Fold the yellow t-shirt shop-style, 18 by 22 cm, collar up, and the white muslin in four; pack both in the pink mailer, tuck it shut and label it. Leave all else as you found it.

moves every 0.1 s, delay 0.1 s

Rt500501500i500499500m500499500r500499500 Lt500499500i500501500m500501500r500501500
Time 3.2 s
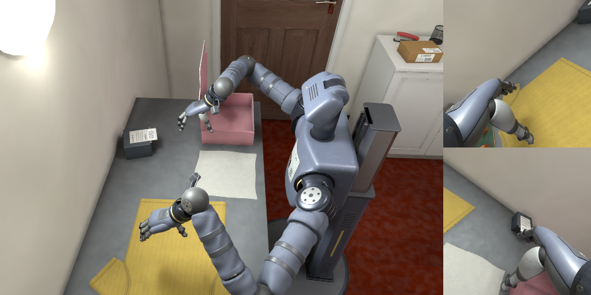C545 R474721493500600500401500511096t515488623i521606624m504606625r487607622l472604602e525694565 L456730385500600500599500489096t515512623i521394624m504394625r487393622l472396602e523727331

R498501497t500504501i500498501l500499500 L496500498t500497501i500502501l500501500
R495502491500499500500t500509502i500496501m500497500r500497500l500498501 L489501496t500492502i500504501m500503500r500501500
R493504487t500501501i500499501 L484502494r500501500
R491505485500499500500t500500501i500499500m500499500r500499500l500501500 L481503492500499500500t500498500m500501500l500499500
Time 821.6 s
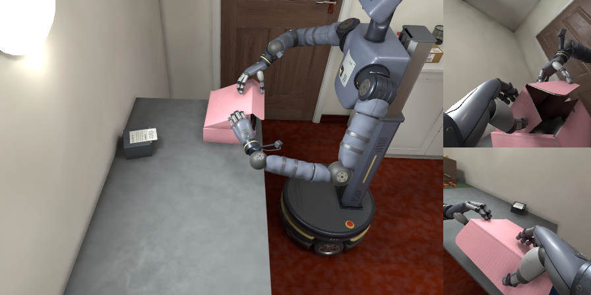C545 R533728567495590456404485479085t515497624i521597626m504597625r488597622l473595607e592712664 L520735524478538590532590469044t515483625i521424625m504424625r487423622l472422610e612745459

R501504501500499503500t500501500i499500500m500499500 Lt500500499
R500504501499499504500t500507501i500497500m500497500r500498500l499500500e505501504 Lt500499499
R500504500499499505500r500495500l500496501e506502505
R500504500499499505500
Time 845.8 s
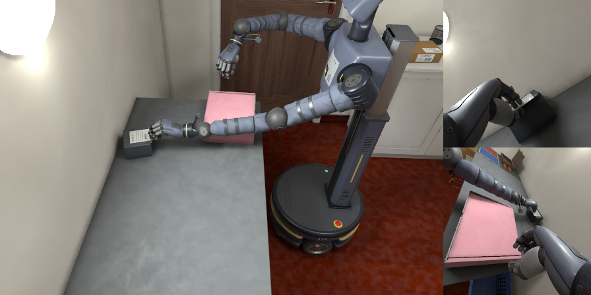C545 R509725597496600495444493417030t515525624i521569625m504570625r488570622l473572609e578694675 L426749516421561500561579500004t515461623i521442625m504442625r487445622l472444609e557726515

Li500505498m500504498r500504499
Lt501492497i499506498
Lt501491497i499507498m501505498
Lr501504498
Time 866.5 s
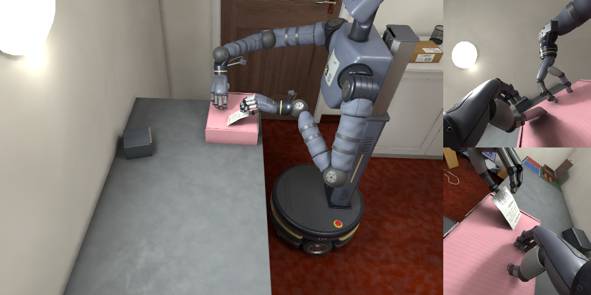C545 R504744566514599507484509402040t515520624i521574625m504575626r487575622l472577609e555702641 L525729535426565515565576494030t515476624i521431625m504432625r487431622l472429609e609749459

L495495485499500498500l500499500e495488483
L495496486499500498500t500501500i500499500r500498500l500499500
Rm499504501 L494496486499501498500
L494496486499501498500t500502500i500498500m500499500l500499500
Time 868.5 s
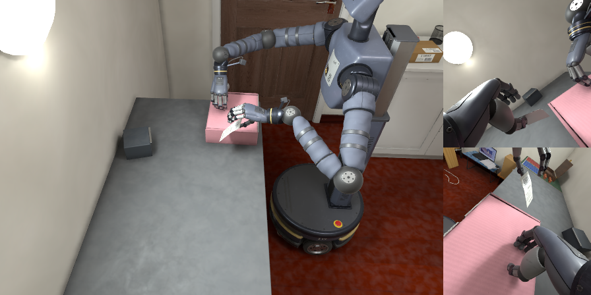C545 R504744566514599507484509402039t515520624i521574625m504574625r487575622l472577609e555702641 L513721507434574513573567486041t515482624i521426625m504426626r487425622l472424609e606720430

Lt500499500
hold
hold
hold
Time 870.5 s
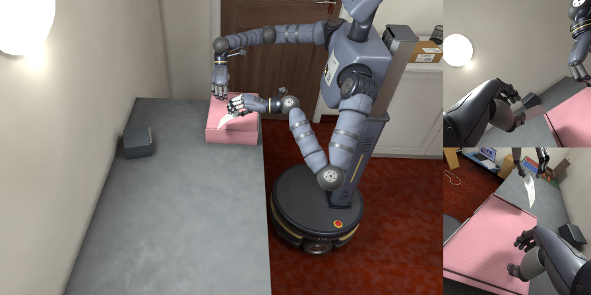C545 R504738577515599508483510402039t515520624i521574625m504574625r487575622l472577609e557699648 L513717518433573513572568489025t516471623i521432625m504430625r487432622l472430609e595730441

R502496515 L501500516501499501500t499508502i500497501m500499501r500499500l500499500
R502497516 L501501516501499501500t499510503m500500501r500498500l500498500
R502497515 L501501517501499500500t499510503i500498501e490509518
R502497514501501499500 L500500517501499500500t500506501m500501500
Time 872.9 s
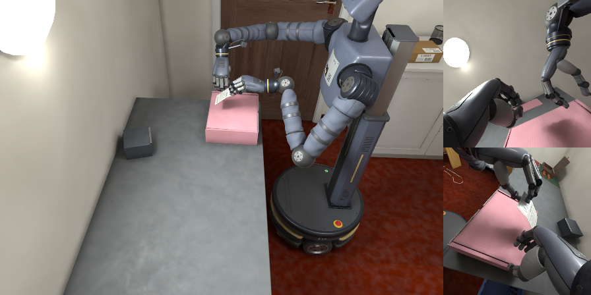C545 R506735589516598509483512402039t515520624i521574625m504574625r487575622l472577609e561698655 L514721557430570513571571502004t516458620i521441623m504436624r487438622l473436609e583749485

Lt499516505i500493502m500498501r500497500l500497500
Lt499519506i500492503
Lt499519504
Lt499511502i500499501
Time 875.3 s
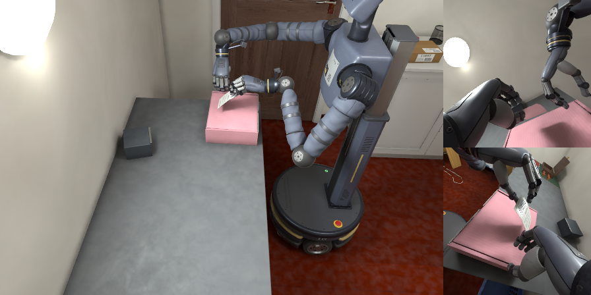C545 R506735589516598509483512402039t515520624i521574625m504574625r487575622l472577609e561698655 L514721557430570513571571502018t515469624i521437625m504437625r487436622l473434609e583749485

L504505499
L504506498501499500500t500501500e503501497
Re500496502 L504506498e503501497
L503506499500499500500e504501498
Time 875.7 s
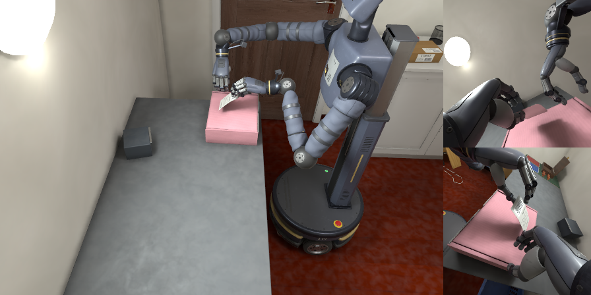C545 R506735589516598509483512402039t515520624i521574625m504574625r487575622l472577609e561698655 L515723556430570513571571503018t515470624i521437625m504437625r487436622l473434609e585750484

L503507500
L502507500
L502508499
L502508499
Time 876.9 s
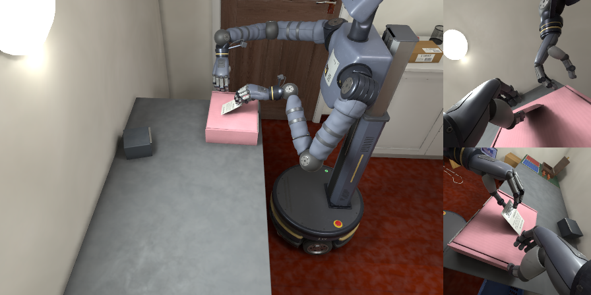C545 R506735589516598509483512402039t515520624i521574625m504574625r487575622l472577609e561697656 L520732555434574512575566504018t515469624i521437625m504437625r487436622l473434609e591752482

L503507500500500495500
L503507500500500494500
L502506500499500494500
L501507500499500494500t499501501
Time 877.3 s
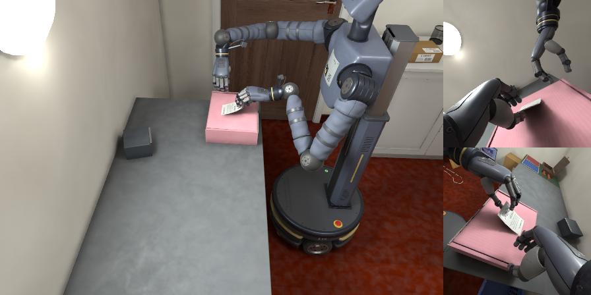C545 R506735589516598509483512402039t515520624i521574625m504574625r487575622l472577609e561697656 L522735555440579512580560504018t515469624i521437625m504437625r487436622l473434609e591753483

L500507500499500494500e496499502
L500506500500500494500e495499502
L499506500500500494500e497499503
L499505500499500494500
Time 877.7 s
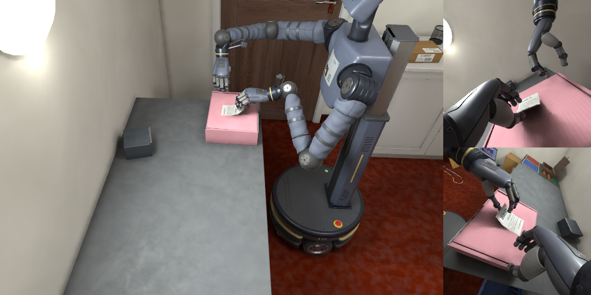C545 R506735589516598509483512402039t515520624i521574625m504574625r487575622l472577609e561697656 L522738555448585511585552503019t514470625i521437625m504437625r487436622l473434609e590753484

L499505500499500495500t501499499
L499505500500500495500
L499505500500500495500
L499503500500500497500
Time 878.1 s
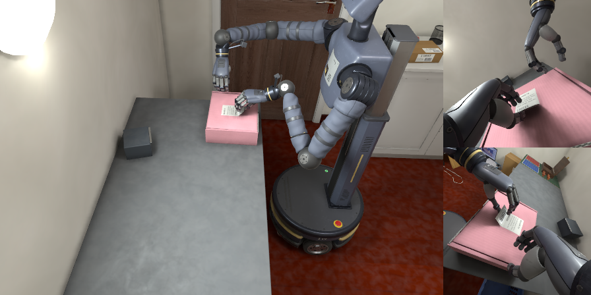C545 R506735589516598509483512402039t515520624i521574625m504574625r487575622l472577609e561697656 L522741555455589510589545503018t514470624i521437625m504437625r487436622l473434609e589752486

L499501500
hold
hold
R501500496
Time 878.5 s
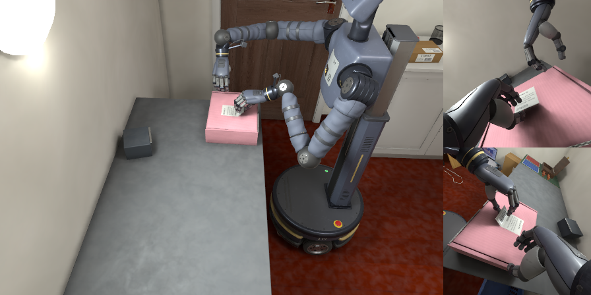C545 R506735589516598509483512402039t515520624i521574625m504574625r487575622l472577609e561697656 L522742555458590510591542503018t515469624i521437625m504437625r487436622l473434609e589752487

R501500491
R501501488
R501501487
R501501487
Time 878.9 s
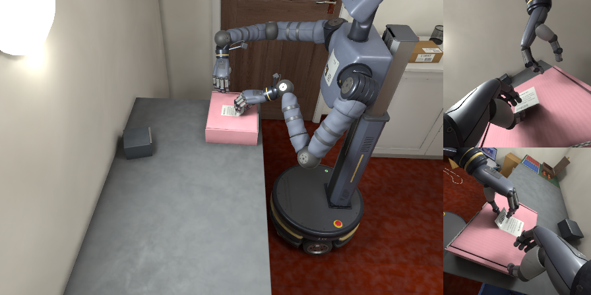C545 R506735585516598509483512402039t515520624i521574625m504574625r487575622l472577609e560697654 L522742555458590510591542503018t515469624i521437625m504437625r487436622l473434609e589752487

R501501487499500501500
R501502486
R501502486
R501503486 Lt501501500
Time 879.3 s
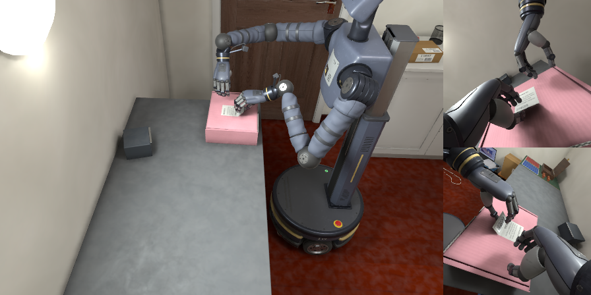C545 R506736580515599508483511402039t515520624i521574625m504574625r487575622l472577609e559698652 L522742555458590510591542503018t515469624i521437625m504437625r487436622l473434609e589752487

R501503486
R502504486
R502505487
R502506488
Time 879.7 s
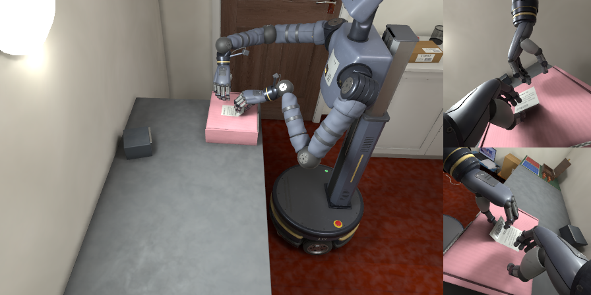C545 R507737573515599508483511402039t515520624i521574625m504574625r487575622l472577609e557699648 L522742555458590510591542503019t515470624i521437625m504437625r487436622l473434609e589752487

R502507489
R502508490 Lt500499500
R502508491
R502508493
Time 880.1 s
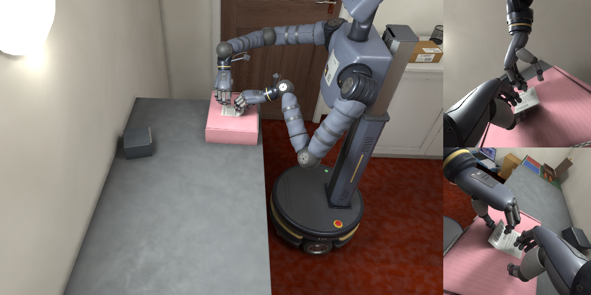C545 R508740568515599508483511402039t515520624i521574625m504574625r487575622l472577609e556701645 L522742555458590510591542503019t515470624i521437625m504437625r487436622l473434609e589752487

R502508495
R501505497
hold
R500500500
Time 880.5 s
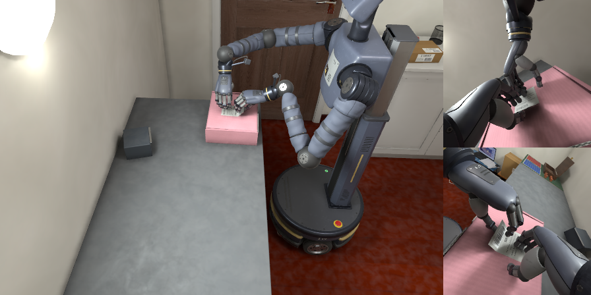C545 R509743566515599508482511402039t515520624i521574625m504574625r487575622l472577609e556702644 L522742555458590510591542503018t515470624i521437625m504437625r487436622l473434609e589752487

hold
R500501500
R500504500
R500507500
R500507500
hold
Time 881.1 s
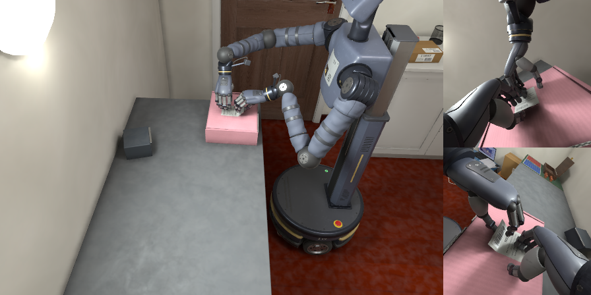C545 R509744566514599508483510402039t515520624i521574625m504573625r487575622l472577609e556703644 L522742555458590510591542503018t515469624i521437625m504437625r487436622l473434609e589752487

R500507502m500502501
R500508502m500503502r501501500
hold
R501508502m499504502
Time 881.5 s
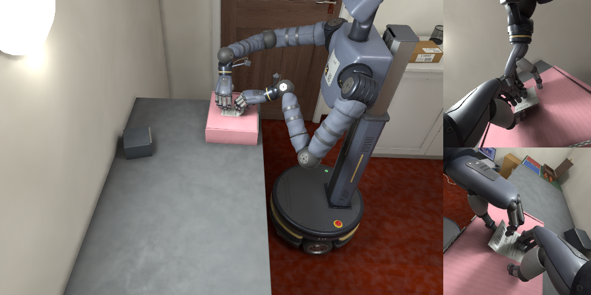C545 R509745565513599507482509402038t515520624i521574625m504572624r488574621l472577609e556703644 L522742555457590510590543503018t515469624i521437625m504437625r487436622l473434609e589752487

Rm499505503r500502501
hold
R500508502m500506503r500503501
R500509502
Rm500507503
Rm499507504
Rm499508504r499503501
hold
Rm499509504r499503501 L499501500500500499500
L500501500499500498500
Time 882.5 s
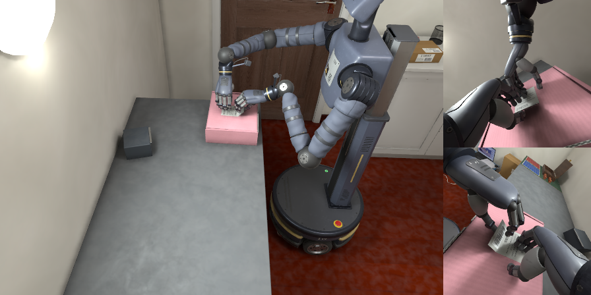C545 R509745565513599507482509402038t515520624i521574625m504572624r488574622l472577609e557704644 L522742555457590510590543503018t515469624i521437625m504437625r487436622l473434609e589752487

R500509502m500510504 L500501500499500497500
L500501500500500497500
R500509502m500511504 L501501499500499497500
R500508502 L501501499500499497500
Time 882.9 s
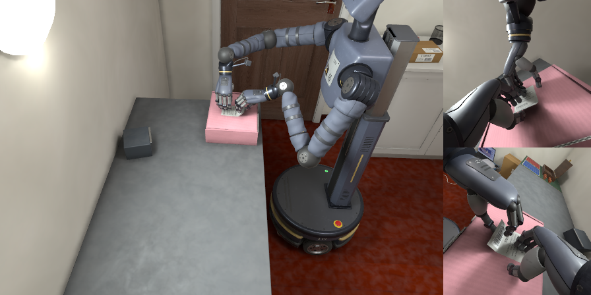C545 R509745565513599507482509402038t515520624i521574625m504572625r487575622l472577609e557704644 L523742555460591510592539502018t515469624i521437625m504437625r487436622l473434609e589752488

L501502500500500496500
Rm500511503 L501502500500500496500
Rm499512503r500501500 L501501500499500497500
L501501500499500497500
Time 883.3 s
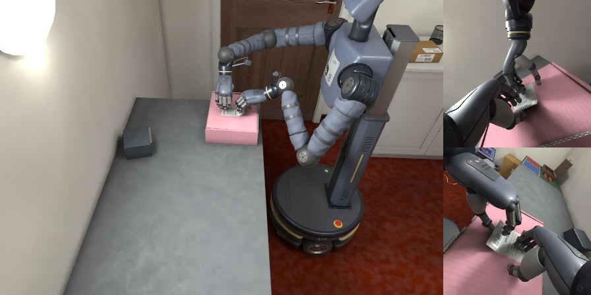C545 R509744566513599507482509402039t515520624i521574625m504573625r487576622l472577609e557703644 L524742555465593510594535503018t515469624i521437625m504437625r487436622l473434609e588752489

L501501500500500497500
Rr500500499 L501501499500500497500
L501501499500500497500
Rm500512503r500499500
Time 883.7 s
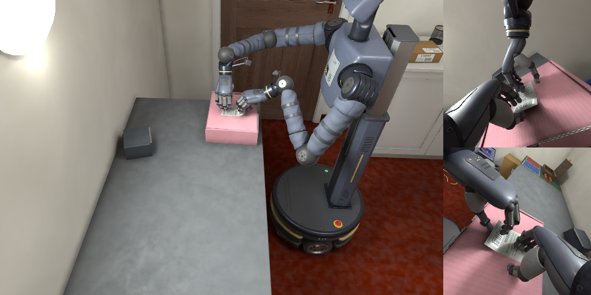C545 R509744566513599507482509402039t515520624i521574625m504573625r487576622l472577609e557703644 L525743555469595509595531503018t515469624i521437625m504437625r487436622l473434609e588752490

Rr500499500
Rm500513504
Rm499513504
Rr500499500
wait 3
Rm499514504 L498501499
L498502499
hold
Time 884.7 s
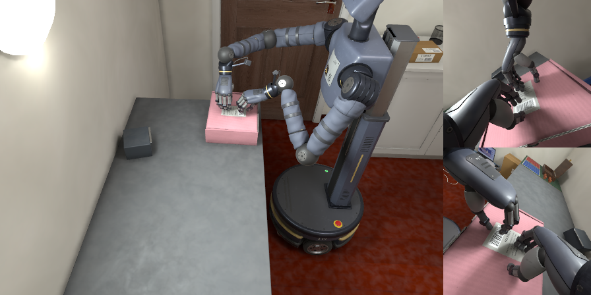C545 R509744566513599507482509402039t515520624i521574625m504574625r487575621l472577609e557703644 L526743555470595509595530503018t515469624i521437625m504437625r487436622l473434609e588752491

L498501500
hold
hold
L499493497t500501500l500499500
Rm500515504 L499486495500501500500t500502500i500499500m500499500r500499500l500498500
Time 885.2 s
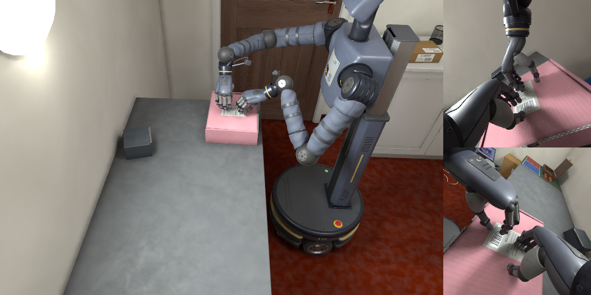C545 R509744566513599507482509402039t515520624i521574625m504574625r487575621l472577609e557703644 L525743555470595509596530503018t515469624i521437625m504437625r487436622l473434609e588752491

L498484493
L497484490500501501500t500502500i500497500m500497500r500497500l500498500
L497486486499501501500t500502500l500498500e492495490
Rm499515504 L496489482499502502500t500503500i500497500m500496500r500496500l500497500
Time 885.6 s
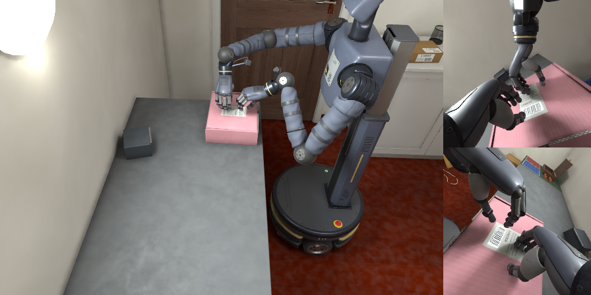C545 R509744566513599507482509402039t515520624i521574625m504574625r487575621l472577609e557703644 L525736552470595509595530502021t515471624i521435625m504435625r487435622l472432609e585751491

L495491480499502502500
L495492480500502502500t500504500i500497500m500497500r500497500l500496500
L494491479500502502500r500498500
L494492478499502502500t500504500i500496500m500496500r500496500l500496500
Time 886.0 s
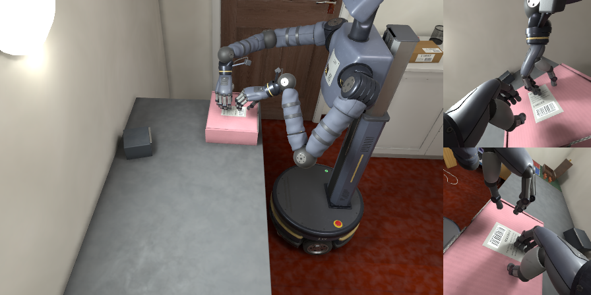C545 R509744566513599507482509402039t515520624i521574625m504574625r487575621l472577609e557703644 L524731544467594509594533498028t515475624i521432625m504431625r487431622l472429609e584749483

L493492477499502502500
L493492477499503502500t500504500i500496500m500496500r500496500l500496500
L493493477500503502500
R500508500 L493493477500502503500t500504500i500496500m500496500r500496500l500496500
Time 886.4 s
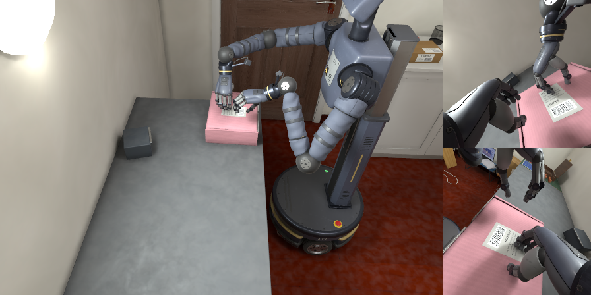C545 R509744566513599507482509402039t515520624i521574625m504574625r487575621l472577609e557703644 L522727534464593509593536494036t515479624i521428625m504427625r487427622l472425609e585747474

L493493476499502503500
Rm499516503 L493494476499502502500t500504500i500496500m500496500r500496500l500497500e506491474
L492495476499502502500l500497500
L490495477500503502500t501504500i500496500m500497500r500497500l500496500
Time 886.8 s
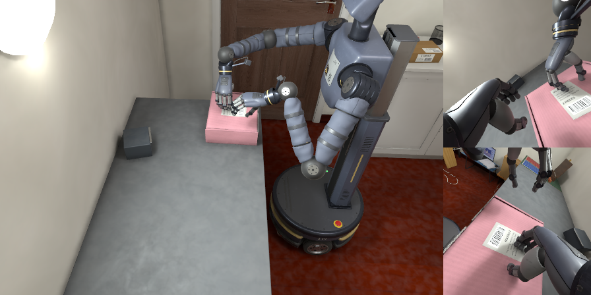C545 R509744566513599507482509402039t515520624i521574625m504574625r487575621l472577609e557703644 L519724524461592510591540491044t514483624i521424625m504423625r487423622l472421610e588744464

L490495477500503502500m500497500r500497500
L490495477499502503500t500504500i500496500m500497500r500497500l500497500
L489496478499502503500m500497500r500497500
L489497478500502502500t500504500i500497500m500497500r500497500l500497500
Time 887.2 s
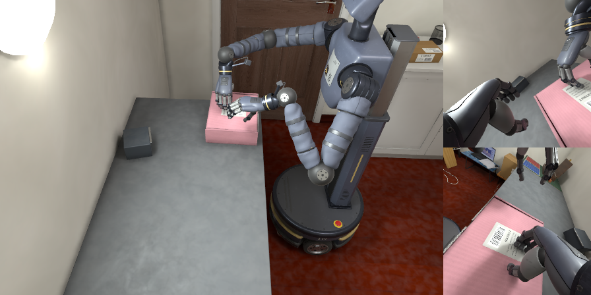C545 R509744566513599507482509402039t515520624i521574625m504574625r487575621l472577609e557703644 L516721514458590510589543487052t515487624i521420625m504419625r487419622l472417610e592740454

L489497479500502502500t500503500i500497500m500497500r500497500l500497500
L489497479499502502500t500504500i500497500m500497500r500497500l500497500
L489497480499502502500i500497500m500497500r500497500l500498500
L489497480499502502500t500503500i500497500m500497500r500497500l500498499
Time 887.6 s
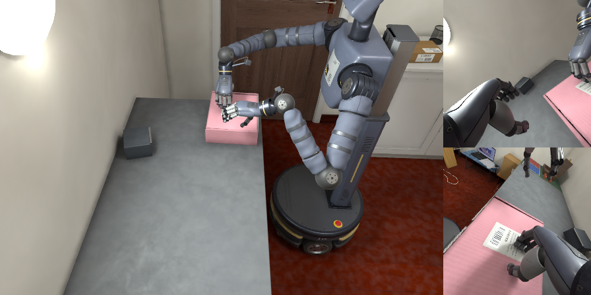C545 R509744566513599507482509402039t515520624i521574625m504574625r487575621l472577609e557703644 L511719505455589511587546483060t515491624i521416625m504416625r487415622l472412610e597736447

L490498481500502502500t500503500i500497500m500497500r500497500l500498499
L490498482500502502500t500503500i500497500m500497500r500497500l500497499
L490499483
L491499485500501501500l500496499
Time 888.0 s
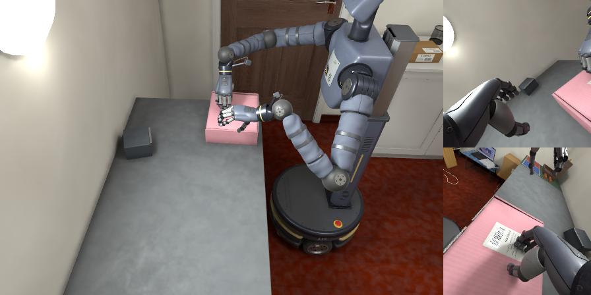C545 R509744566513599507482509402039t515520624i521574625m504574625r487575621l472577609e557703644 L508718496453587512585549480067t515494624i521412625m504412625r487412622l473412610e601732441

L494500491500501501500t500501500
hold
hold
L499501500
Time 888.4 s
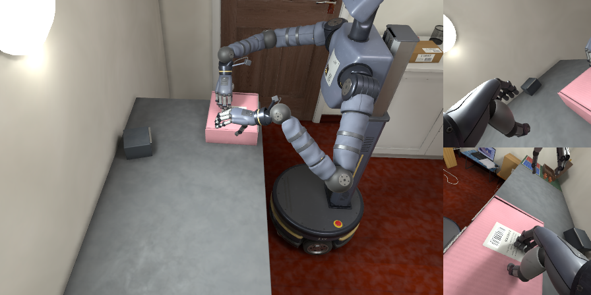C545 R509744566513599507482509402039t515520624i521574625m504574625r487575621l472577609e557703644 L505717492452587512584550479070t515496624i521411625m504411625r487411622l473408608e602731439

hold
R502508499
R505507498
R507507497m500516504
R509507497501499498500
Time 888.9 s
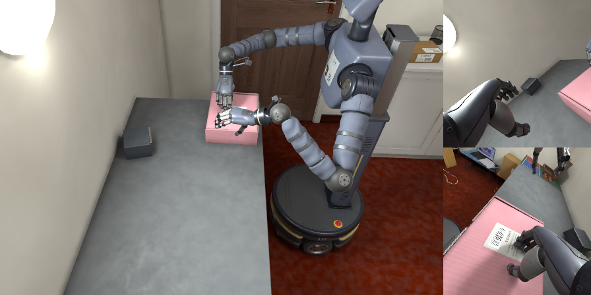C545 R510744566513599507482509402040t515520624i521574625m503576625r487575621l472577609e557703645 L505717492452587512584550479070t515496624i521411625m504411625r487411622l473408608e602731439

R510507498m501513503
R510507498
R510508498m502510502
R511508498m502508502
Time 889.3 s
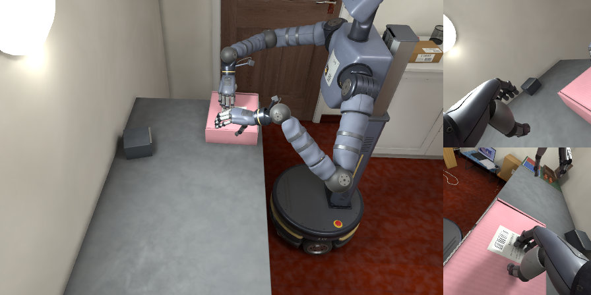C545 R512744565513599507482509402042t515520624i521574625m503580626r487575621l472577609e557704646 L505717492452587512584550479070t515496624i521411625m504411625r487411622l473408608e602731439

R511508498m502506502
R511507498m502504502
R511507499m502502502
R511507499m501501502
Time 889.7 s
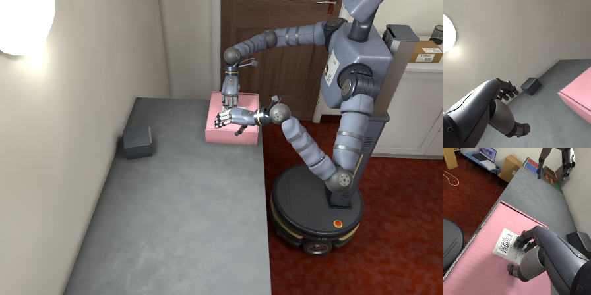C545 R516744564513599506482509402043t515520624i521574625m504581626r487575621l472577609e558705647 L505717492452587512584550479070t515496624i521411625m504411625r487411622l473408608e602731439

R511507499m501500502
R511506500m501499501
R511506500
R511506500m500499501
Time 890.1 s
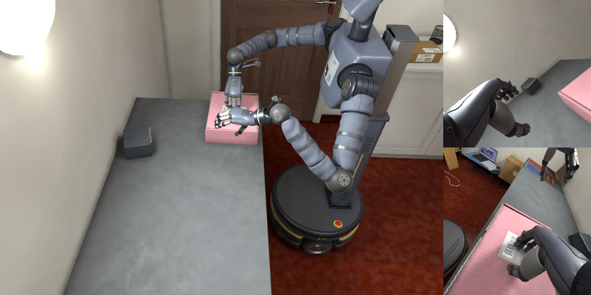C545 R520744563513599507482509402041t515520624i521574625m505578627r487575621l472577609e559705648 L505717492452587512584550479070t515496624i521411625m504411625r487411622l473408608e602731439

R510506500
R510506500m500500501
R510506500
R510506500m500501501
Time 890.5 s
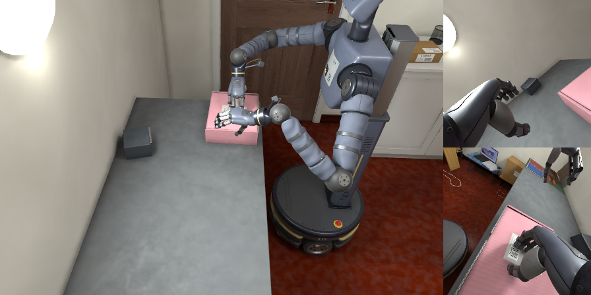C545 R523744562514599507482509402039t515520624i521574625m504574626r487575621l472577609e560706649 L505717492452587512584550479070t515496624i521411625m504411625r487411622l473408608e602731439

R510506500
R510506500
R509506500m501503501
R508506501m501504501
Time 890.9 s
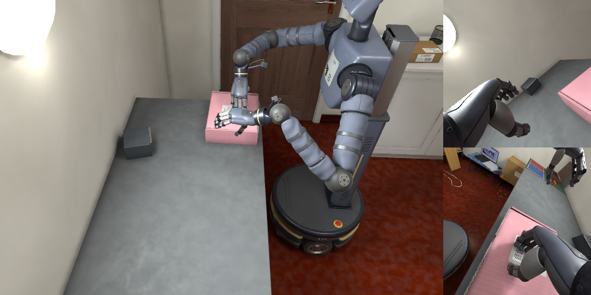C545 R527745562514599507482509402038t515520624i521574625m504572625r487575621l472577609e561706650 L505717492452587512584550479070t515496624i521411625m504411625r487411622l473408608e602731439

R506506501m501505501
hold
Rm500505502
Rm500506502
R502505500m500506503
R503505498
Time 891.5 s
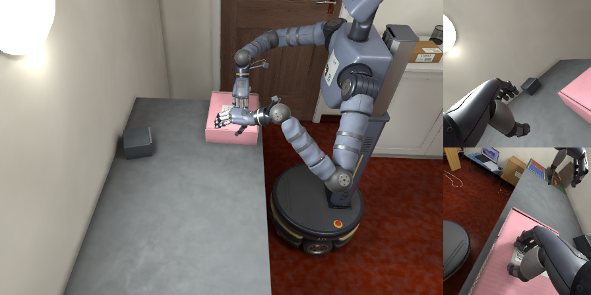C545 R528745562514599507482509402038t515520624i521574625m504573624r487574621l472577609e561707651 L505717492452587512584550479070t515496624i521411625m504411625r487411622l473408608e602731439

R504506495m500507503r501501500
R504506492
R504505491m500510503
R502505491r500502501
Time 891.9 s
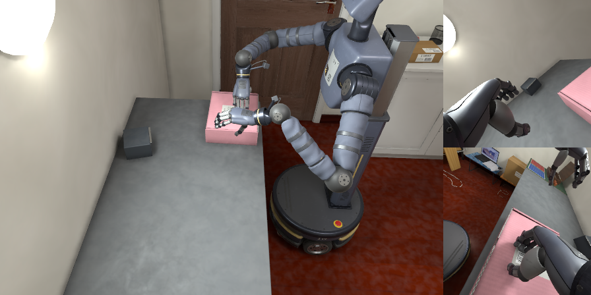C545 R529745560514599507482509402037t515520624i521574625m504570624r488574621l472577609e561707650 L505717492452587512584550479070t515496624i521411625m504411625r487411622l473408608e602731439

R500506491m500512503
R499506490m500513504
R498505491
R495505494m500513504r499503501
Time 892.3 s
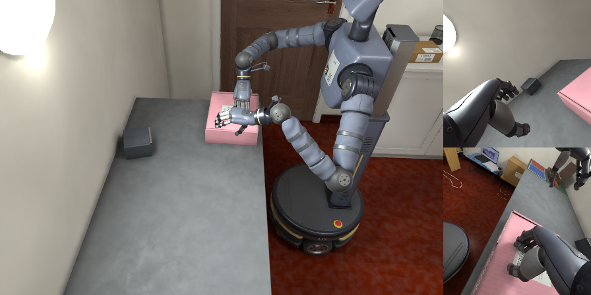C545 R529745556514599507483509402038t515520624i521574625m504571624r488574621l472577609e559707647 L505717492452587512584550479070t515496624i521411625m504411625r487411622l473408608e602731439

R492506497m500514503
R490506500r499501500
R489506502
R488507502m499512503
